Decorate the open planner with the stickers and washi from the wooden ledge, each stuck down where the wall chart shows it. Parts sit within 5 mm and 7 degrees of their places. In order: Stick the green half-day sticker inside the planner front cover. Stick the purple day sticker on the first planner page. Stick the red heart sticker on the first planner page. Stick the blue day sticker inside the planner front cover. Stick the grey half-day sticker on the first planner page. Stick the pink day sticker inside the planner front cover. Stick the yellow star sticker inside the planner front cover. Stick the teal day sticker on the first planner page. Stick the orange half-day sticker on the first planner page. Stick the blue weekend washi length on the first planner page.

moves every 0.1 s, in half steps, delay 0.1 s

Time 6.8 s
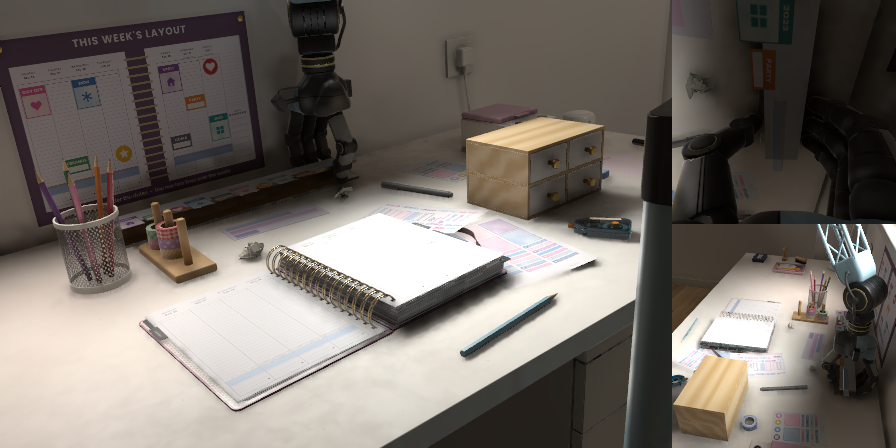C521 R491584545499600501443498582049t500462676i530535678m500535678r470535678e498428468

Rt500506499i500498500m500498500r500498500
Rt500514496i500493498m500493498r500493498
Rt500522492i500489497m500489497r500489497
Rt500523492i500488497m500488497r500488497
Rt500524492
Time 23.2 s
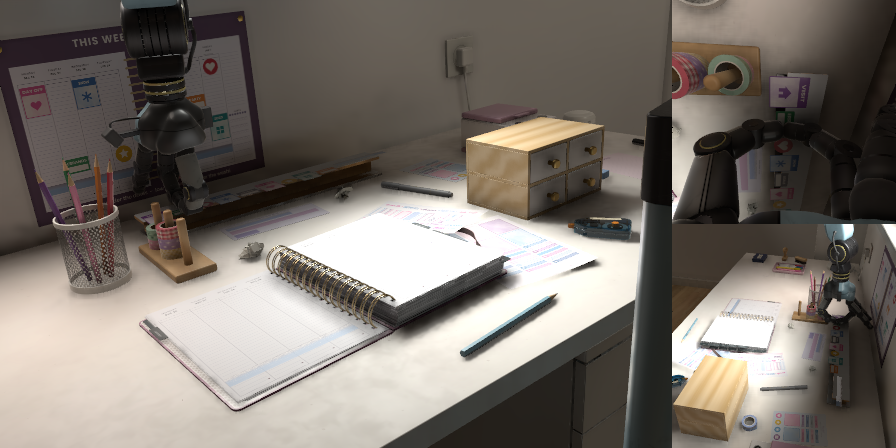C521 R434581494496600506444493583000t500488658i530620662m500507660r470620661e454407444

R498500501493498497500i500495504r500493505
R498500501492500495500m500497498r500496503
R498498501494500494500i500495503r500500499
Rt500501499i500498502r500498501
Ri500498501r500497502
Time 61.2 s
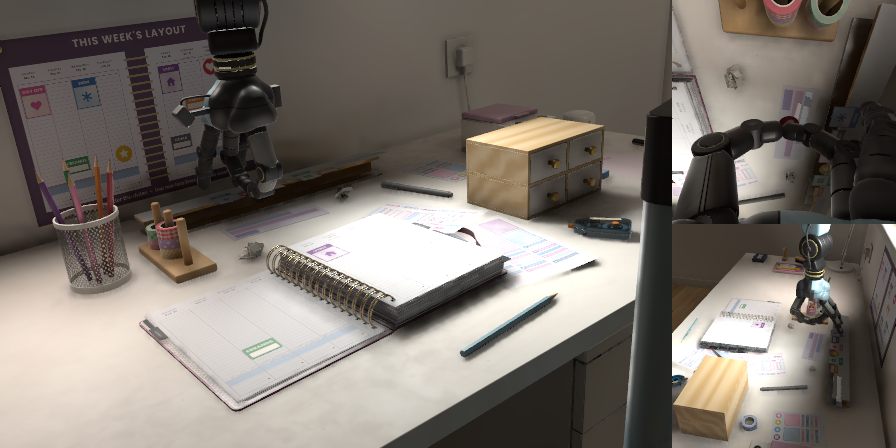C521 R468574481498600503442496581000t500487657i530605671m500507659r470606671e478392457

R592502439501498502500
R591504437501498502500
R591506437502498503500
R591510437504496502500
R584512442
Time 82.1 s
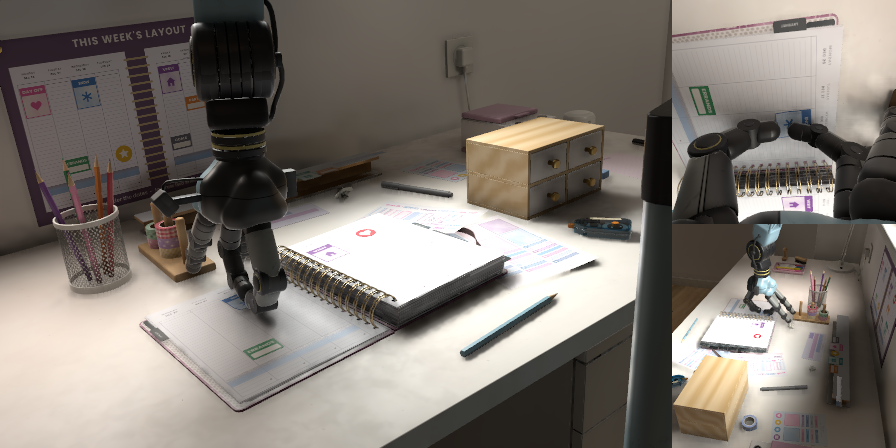C521 R467588423494600494452502588008t500483657i530626656m500515659r470623658e477409460

Rt500499501
Ri500498502
Rm500501502
Ri500497502
Ri500498502
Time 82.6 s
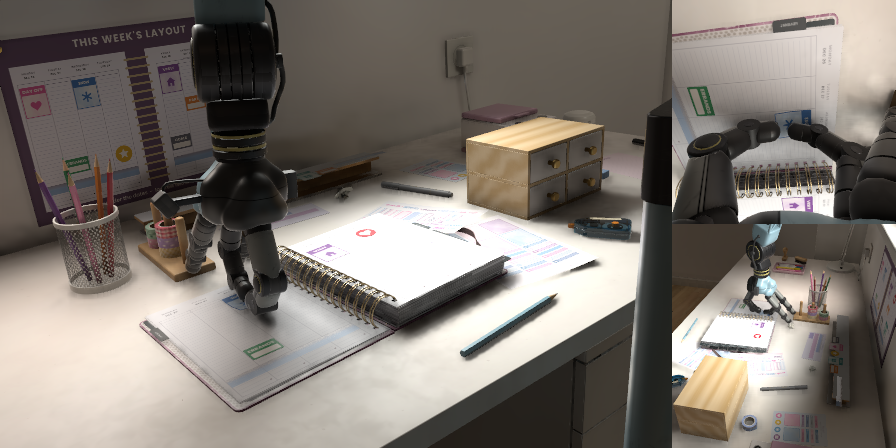C521 R467589423493600494452502588008t500483657i530625657m500515659r470623658e477409460

Rt500496502i500497502m500504503
Rt500492502m500508503
Rt500491502m500509503
Rt500491502m500511503
Rt500492502i500501500m500510503
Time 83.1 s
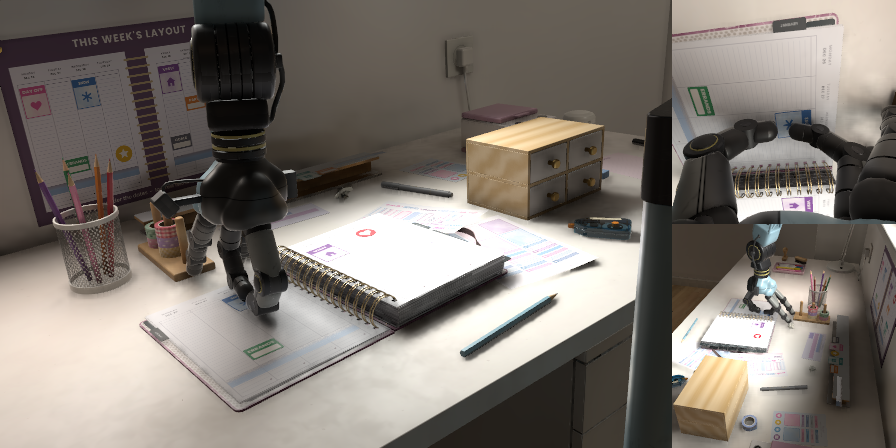C521 R467589423494600494452502588016t500478657i530623658m500518659r470623658e477409459

Rm500510503
R502506499i500499501m500509504
Rt500496503i500500499
R502506496t500499502i500501499m500505503
R502506496t500504500i500499500m500498500r500500499
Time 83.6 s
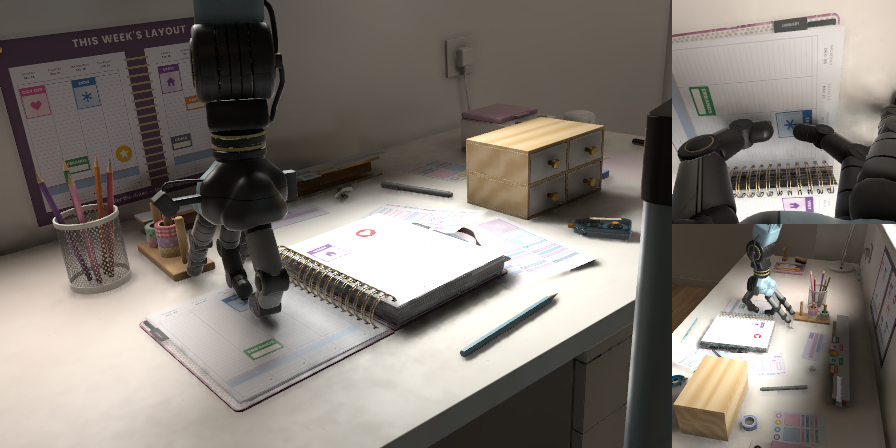C521 R468589422494600494452503588023t500475657i530623658m500522659r470623658e477409459

R504506495t500506499i500495504m500494499r500496503
Rt500507498i500493506m500491497r500492506
Ri500492506r500491507
R502496496501500502500t500497502i500505496m500504503r500501500
R503488493501502502500t500496502r500505496
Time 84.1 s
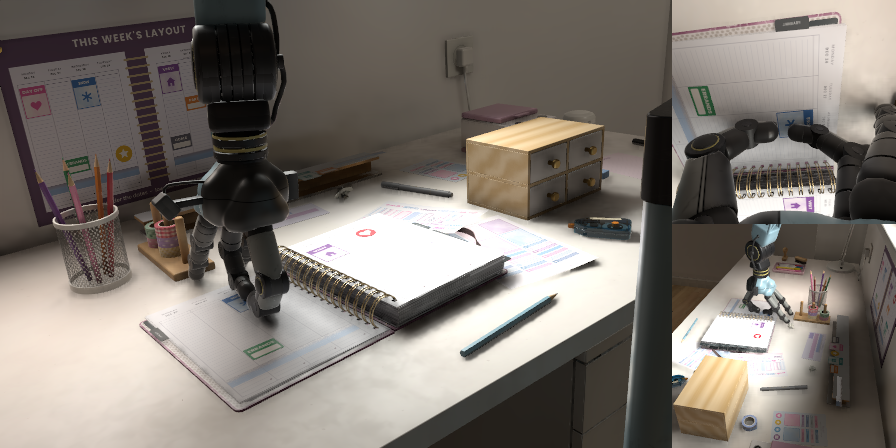C521 R468588422493600496452500588013t500480657i530619661m500517658r470617664e478409460

R502490496501502502500i500507494
Ri500503498m500502501r500506495
Ri500501499r500503497
hold
hold
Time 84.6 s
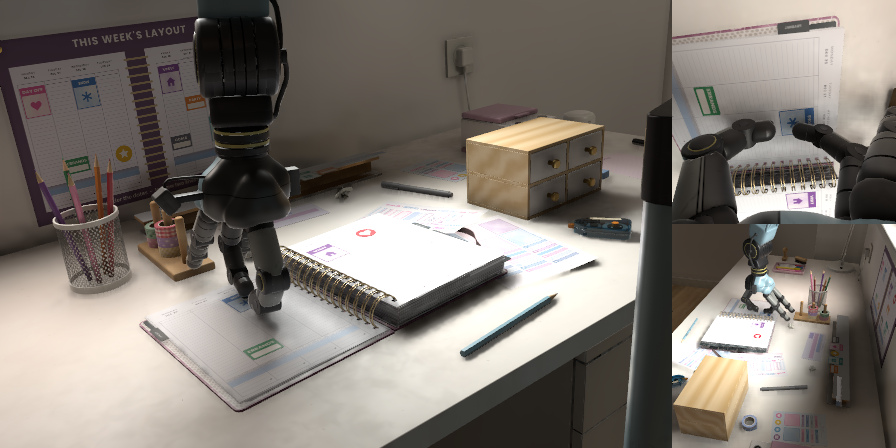C521 R468587422492600496453500588020t500477658i530623659m500521660r470624658e479408460

hold
R488500515497500499500i500503497
R479504527i500503497
R483510522i500503497
R495514508499498498500i500505496
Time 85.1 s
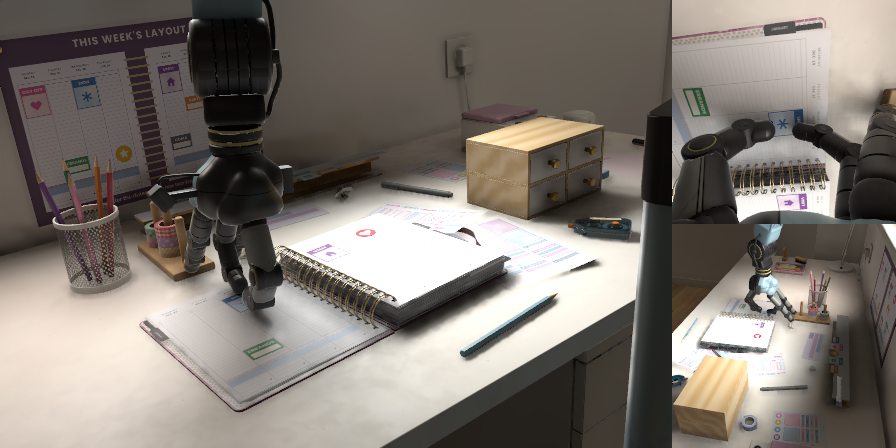C521 R465588425492600495452501588020t500477658i530620661m500521660r470624657e477408459

Ri500505496
R500508500i500504496m500501501
hold
Ri500503497
hold
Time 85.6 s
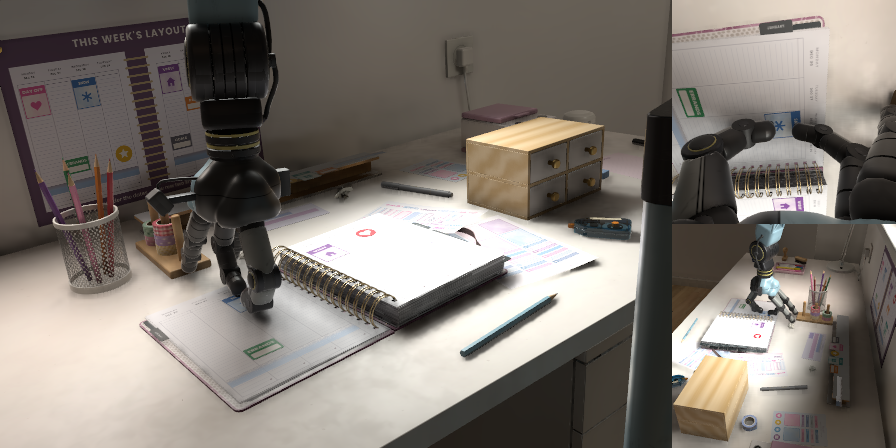C521 R465589425493600495452501588019t500477657i530623658m500520659r470624657e476408459

Ri500502498m500502502
R500502500t500499502i500502498
R497486495505494492500m500502503e454482472
R493462493509488485500t500501501i500501500m500500502e410452441
R484434505510482489500t500501500m500499500
R485418529507478496500t500504498i500497503m500494497r500498502
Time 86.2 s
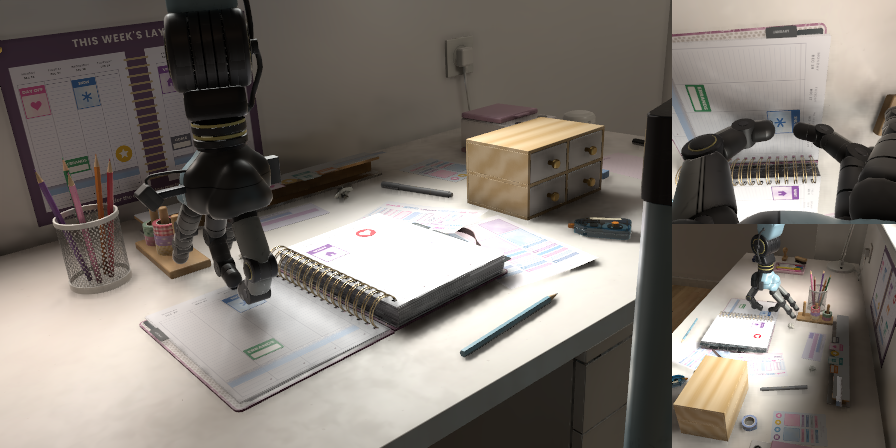C521 R464581425500600499445501584020t500477658i530626656m500521661r470624657e465399451

R488426562503476501500t500502499i500499501m500497499r500501500
R487448587503478501500t500501499i500499501m500498499
R485470602503482501500t500502499i500496503m500496498r500497502
R488482607501486502500t500500501i500500499m500500501r500499500
R493490611501492502500t500499500i500500499m500499500
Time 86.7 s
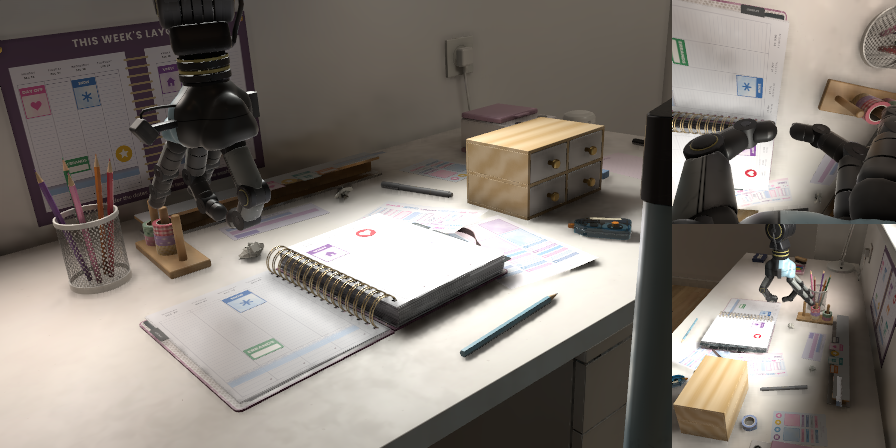C521 R460568450498600502431498572013t500480658i530622659m500516659r470619662e466384448

R493498611504498502500t500502499i500499501m500496499r500502498
R492504610504504502500t500501500i500501499m500501500r500505496
R492508607502508503500i500501500
R496510609502514503500i500502498
R497514611503518501500r500504496
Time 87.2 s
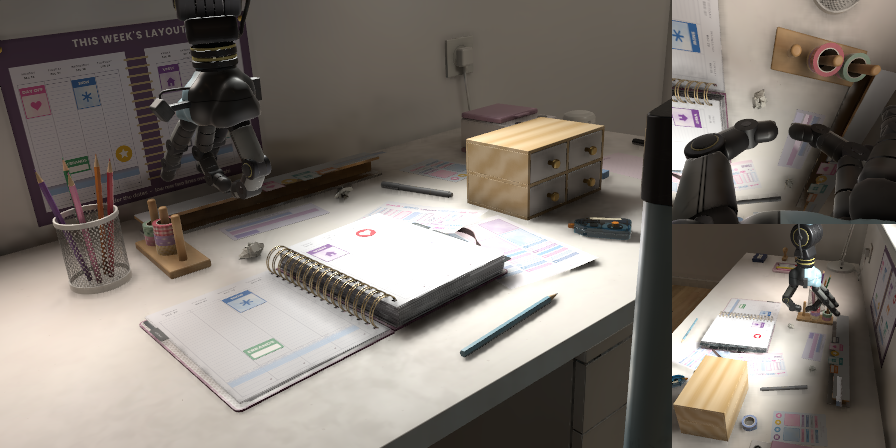C521 R458570480497600503436495577013t500480658i530624657m500517659r470622659e472388453

R495518608503522501500
R496522605504526502500i500501500m500500501r500503497
R500524597504528502500r500504496
R504524588504526502500
R503522564503520501500r500505496
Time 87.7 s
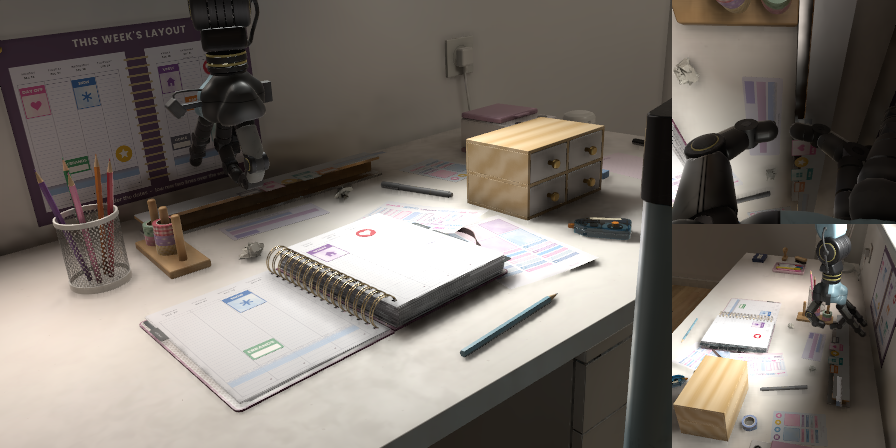C521 R458576503497600505453494588013t500480658i530625656m500517660r470622660e472400456

R508520542503514501500
R504512521r500503497
hold
hold
R501500497500500500500
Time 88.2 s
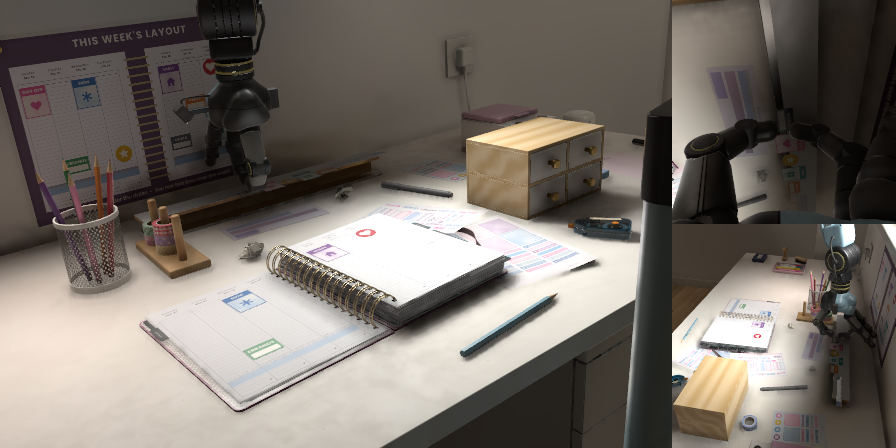C521 R459578509497600506459493591013t500480658i530625657m500517660r470625656e473405457

R500500500
hold
hold
hold
R502510499
R503520501
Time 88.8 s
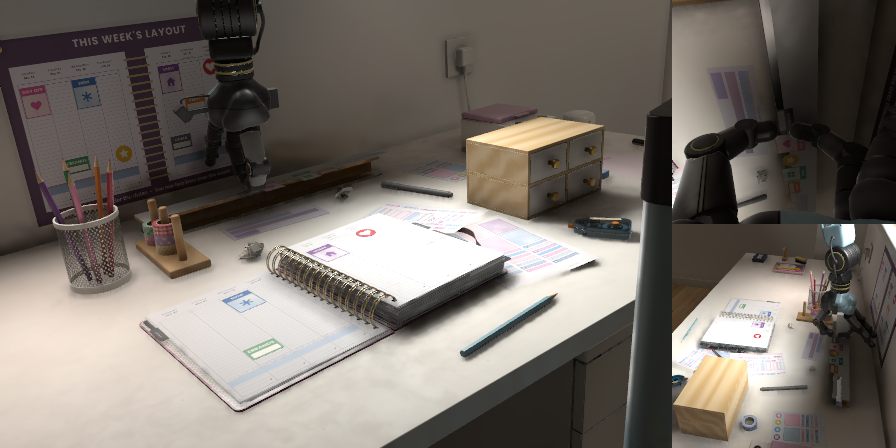C521 R459579509497600506459493591013t500480658i530625657m500517660r470625656e473405457

R503520501
R500514500
hold
hold
hold
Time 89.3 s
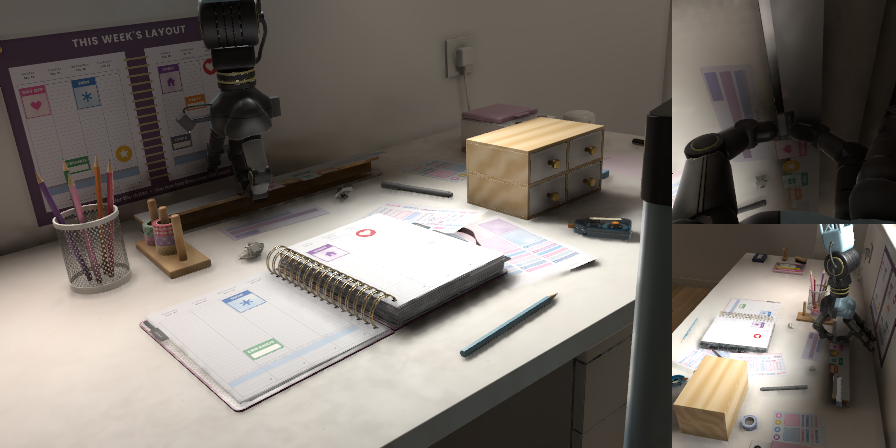C521 R459582509497600506459493591013t500480658i530625657m500517659r470625656e473408457

R501502497m500501501
R501500497t500502500m500499501
Rt500505500m500496501
R500500500
Rt500504500m500495500
Rt500504500m500495500
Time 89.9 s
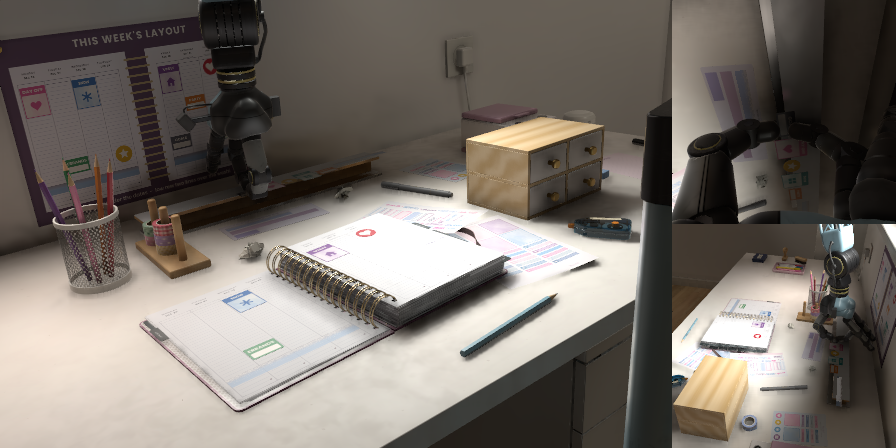C521 R459582509497600506459493591006t500484658i530625657m500514660r470625656e473408457

Rm500495500
Rt500499500m500496500
R498500501t500500499m500499500r500499501
Rt500502499i500497503m500497499r500495504
Ri500494506r500493506
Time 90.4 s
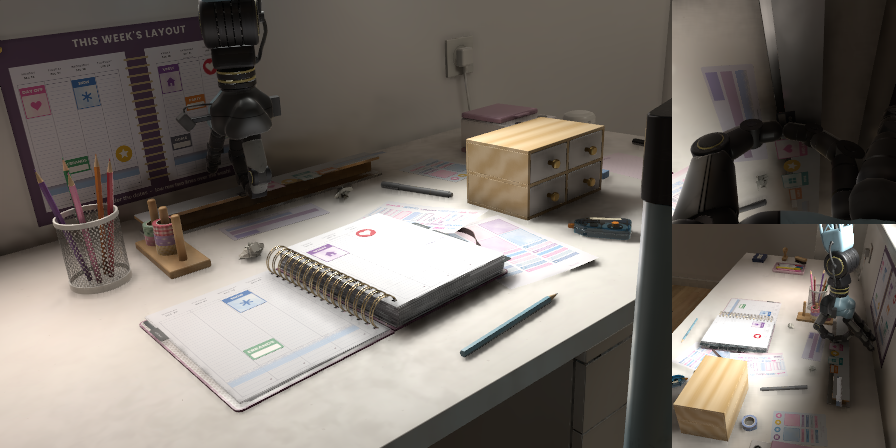C521 R459582509497600506459493591000t500486657i530625657m500508659r470624657e473408457

Ri500493506m500498499r500493506
Rt500503499i500493506m500498499r500492506
R499500503i500495504r500492506
Rr500492506
R498500504r500492505
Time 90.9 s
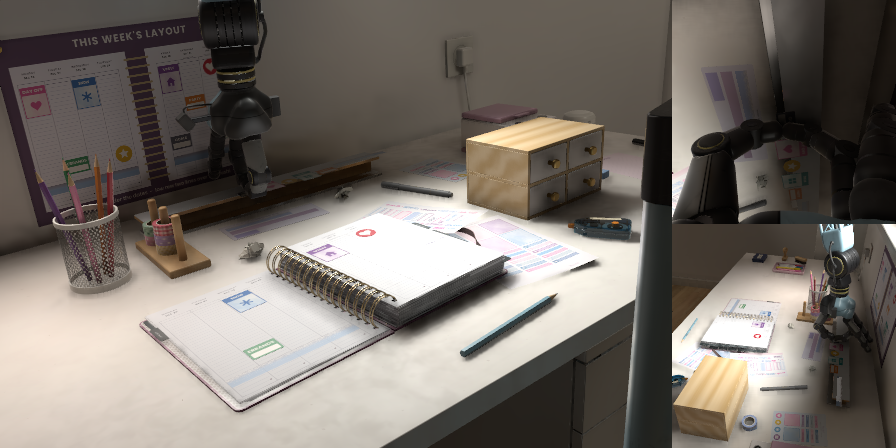C521 R459582509497600506459493591000t500487657i530615665m500507659r470613666e473408457

R498500504497500499500i500499501
R499500503493500497500e483512492
R500500500492500495500r500498501e482512490
R498498501493500497500
R500500500496500498500
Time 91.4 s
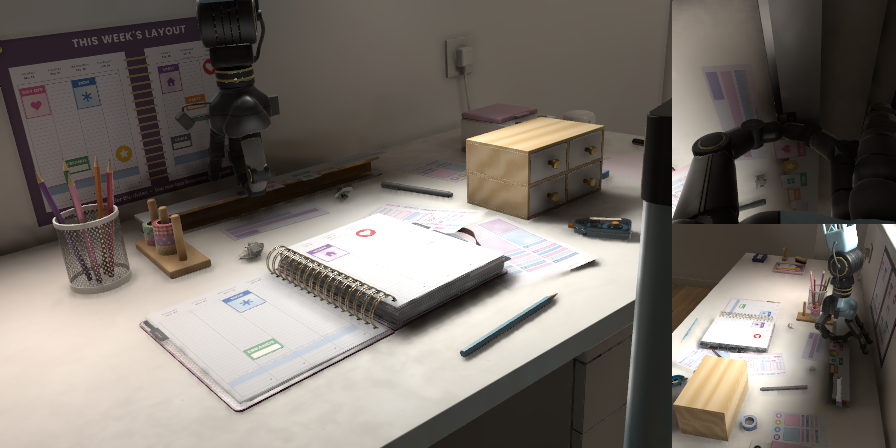C521 R458582510499600502459498591000t500487657i530613667m500507659r470606670e471410456

hold
R499498498
R500494500
R500488500
R502484499
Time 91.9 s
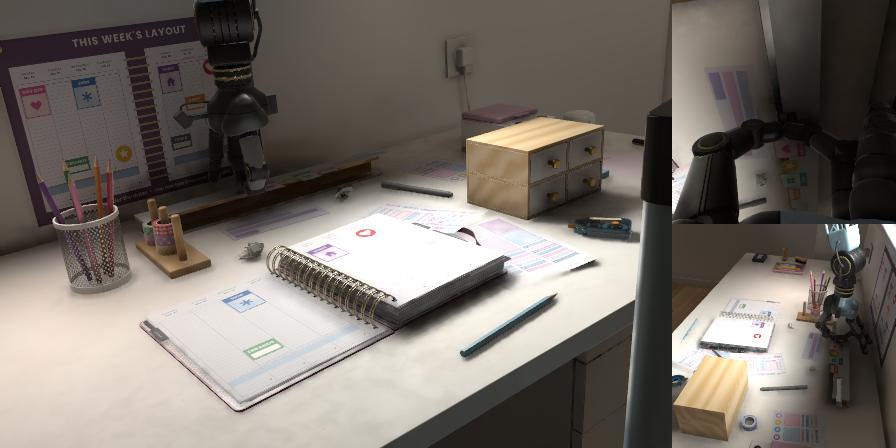C521 R459581510500600501459499591000t500487657i530613667m500508659r470606670e470409456

R500478500
R500476500
R500484500
hold
hold
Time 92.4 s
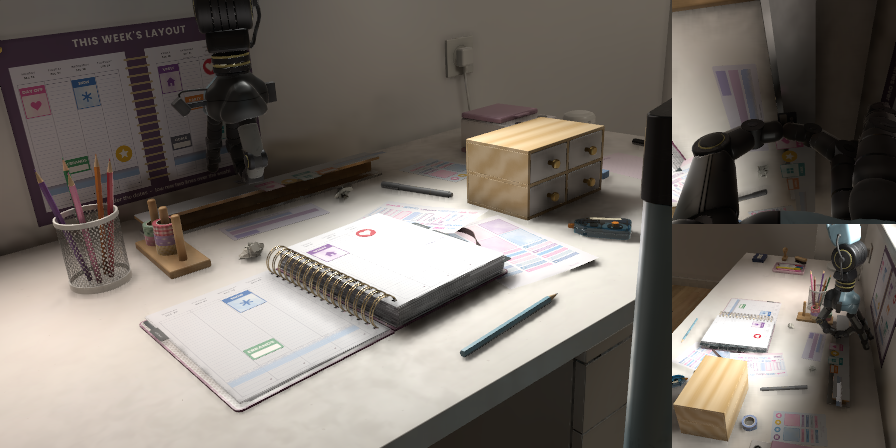C521 R459576510500600501459499591000t500487657i530613667m500508659r470606670e470405455

hold
R511496481
R524492459
R537490436
R546492416501498502500
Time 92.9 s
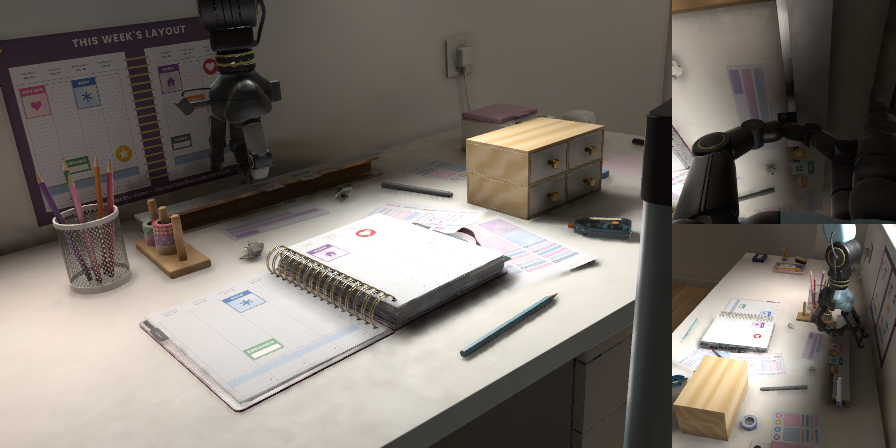C521 R463575502500600501459499591000t500488657i530613667m500508659r470606670e472400456

R551494406
R555496403503498501500
R554498402
R554498402501498502500
R555500401500498500500m500498499
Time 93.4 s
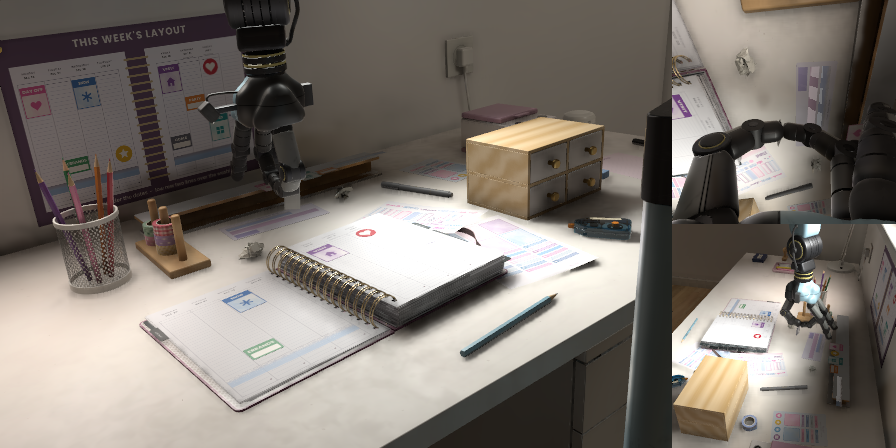C521 R478574474498600504457495590000t500488657i530613667m500507659r470606670e485390460

R556500402500498500500
R554502402501498502500
R554504402501498502500e567512526
R555506401501498502500e561520525
R554506402e557528523
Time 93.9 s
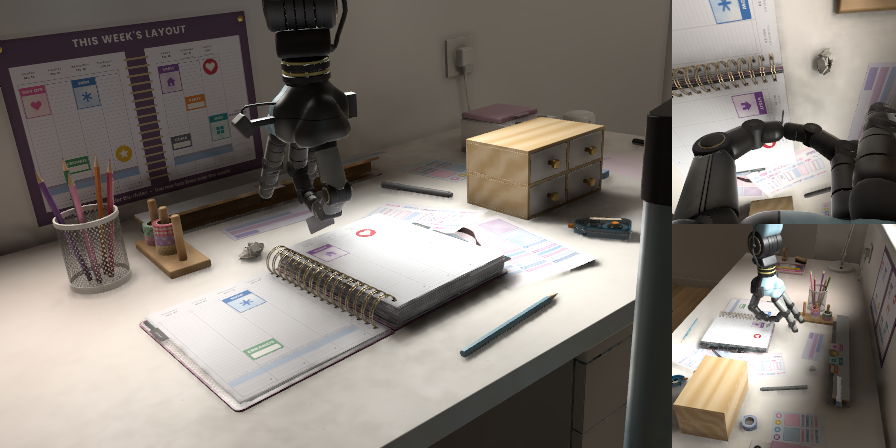C521 R491574451497600506455493589000t500488657i530613667m500508659r470606670e500391466

R552508400500498500500t500501500i500501499m500498500e556538521
R555510403503498501500i500502498r500502499
R551514408503498501500i500503498r500503498
R544514420501498502500m500498499r500503498
R534514438500498500500t500502499i500505496r500503498
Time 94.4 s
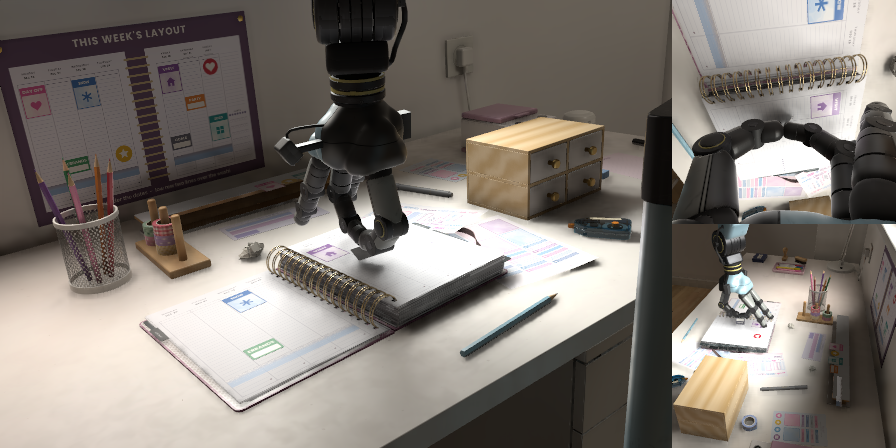C521 R505577425496600508454491588000t500488658i530613667m500508660r470608669e513403471

R523512454m500497498
R513506475i500502498r500499501
Ri500502498r500498502
Ri500503498r500497502
Rr500497502
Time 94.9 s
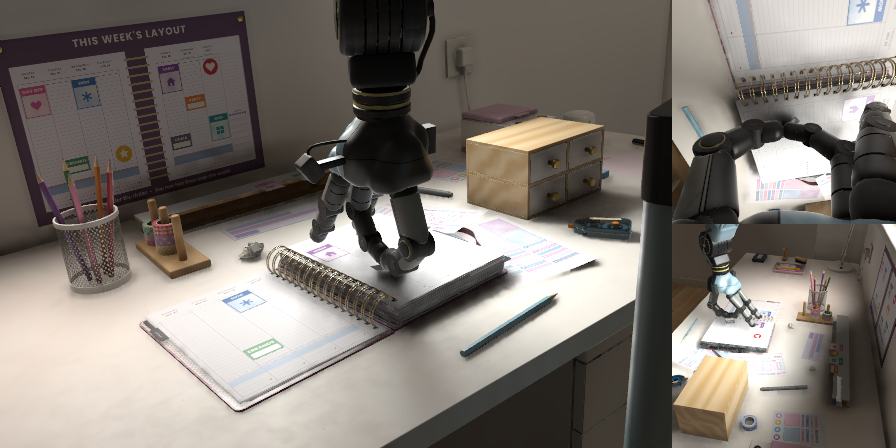C521 R508578421496600508453492588000t500488658i530611668m500507659r470607670e515408472

Ri500504497
hold
hold
R500498500500494500500i500499501
R502496499503486501500i500498501
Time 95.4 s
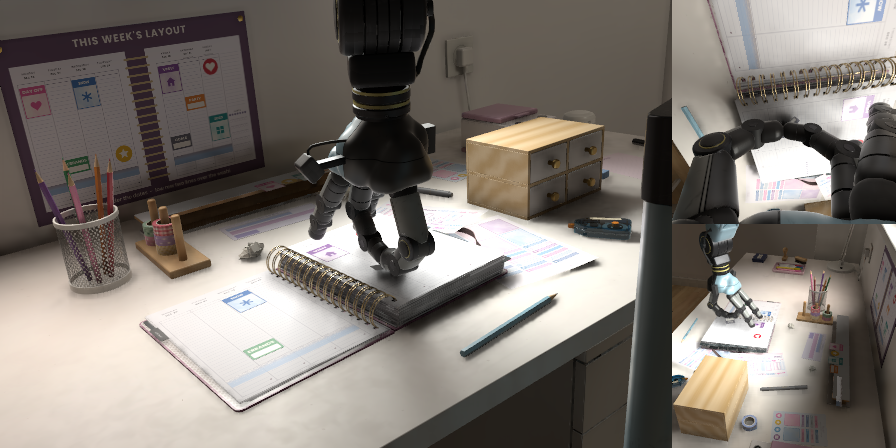C521 R508578421496600507452492587000t500488658i530614666m500507659r470606671e514408472

R502496499504478500500
R503498498504470500500i500499500
R501496497504464500500i500497502e471498495
R502496496504462500500i500496503
R503498498506462498500i500495503
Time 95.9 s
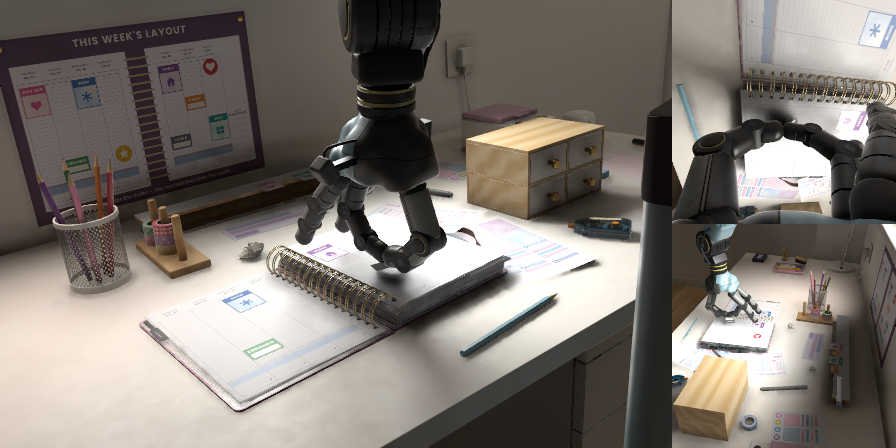C521 R508577421493599510430488570000t500488658i530610669m500507659r470606671e508408470

R502500499506462498500i500498501
R502500499503462498500
R502500499503462498500i500499501
R503500498506462498500i500498501e466508491
R503500498506464498500
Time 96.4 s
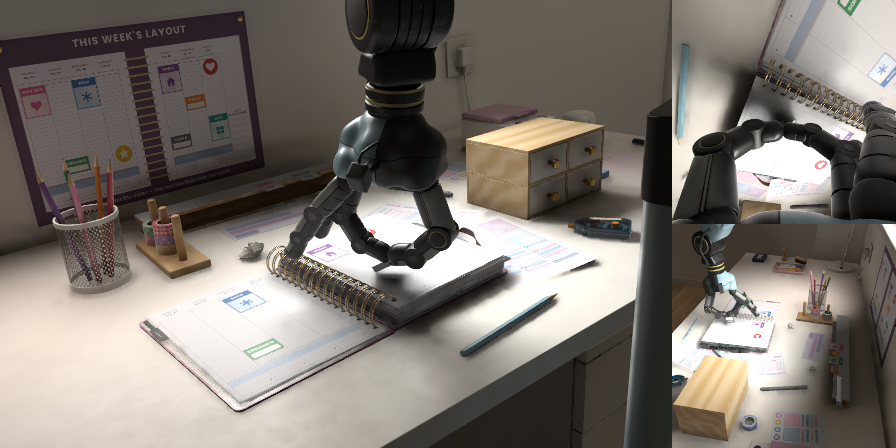C521 R509577420490599512408486538000t500488658i530606671m500507659r470606671e497409468

R503500498506464498500i500499500
R502500499504462500500
R501500497504464500500
R502500499504470500500
R502500499503478498500
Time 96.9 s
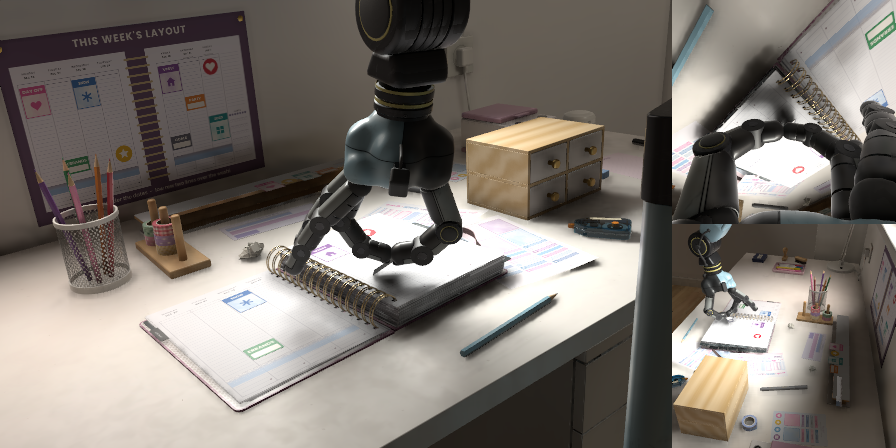C521 R509577420487598513401486507000t500488658i530605671m500507659r470606671e488411465

R502500499502484499500
hold
hold
hold
hold
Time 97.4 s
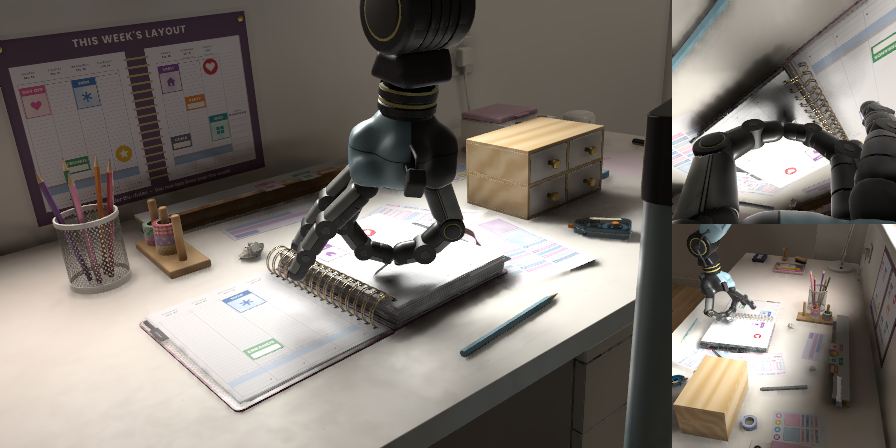C521 R510577420486598512401486502000t500488658i530605671m500507659r470606671e486412464

hold
R498504504500490500500
R495508508500482500500
R496510505
R498510501500496500500
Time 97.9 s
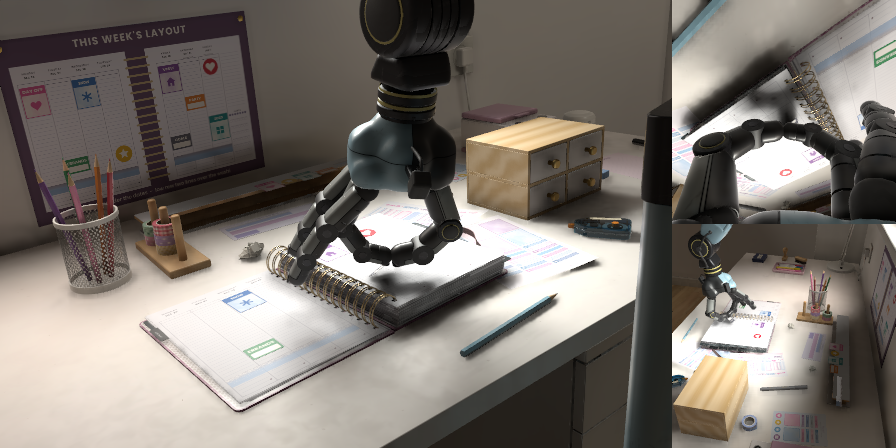C521 R509579421485598511401486494000t500488658i530605671m500507659r470606671e484412463

R502512499
R503512498
R502510496
R502508496
R501506497
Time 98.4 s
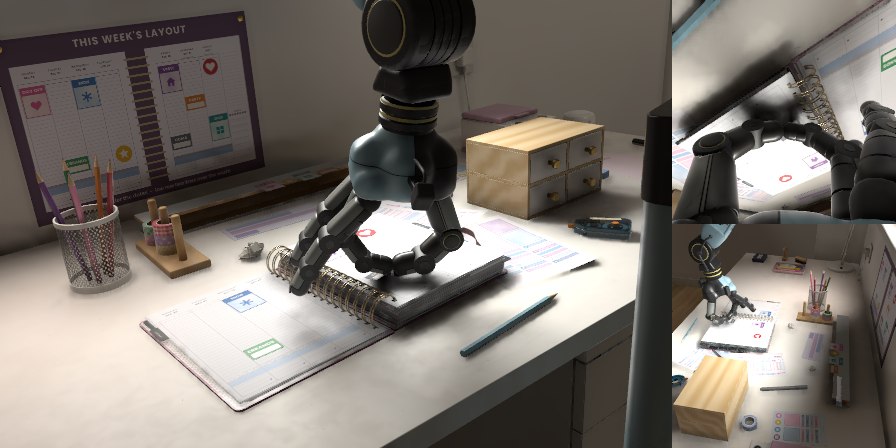C521 R509582420485598511401486494000t500488658i530605671m500507659r470606671e484416463

R502504499
hold
hold
hold
hold
hold
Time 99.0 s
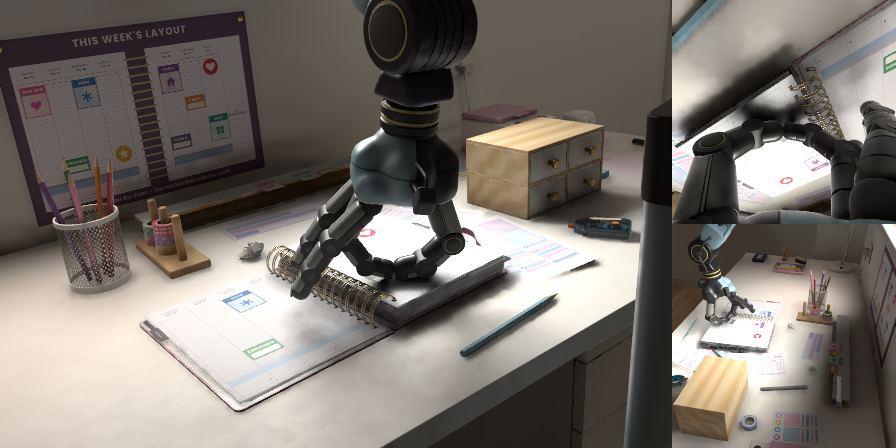C521 R510582420485598511401486494000t500488658i530605671m500507659r470606671e484416463

R500502496
R500502493
hold
R501500497
hold
hold
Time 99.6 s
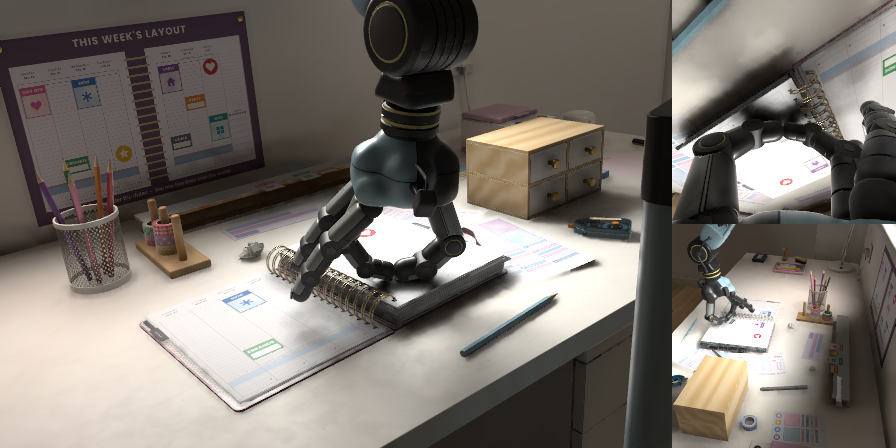C521 R510582419485598511401486494000t500488658i530605671m500507659r470606671e484417463

hold
R500498500
R500496500500498500500
R500496500500488500500
R501500497500482500500
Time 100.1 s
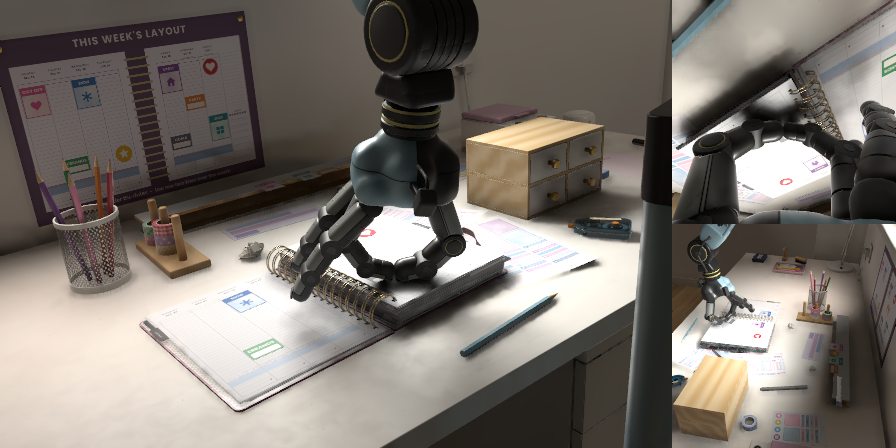C521 R510582419485598511401486493000t500488658i530605671m500507659r470606671e483417463

R499502498500486500500
R500502500
R500502500
hold
hold
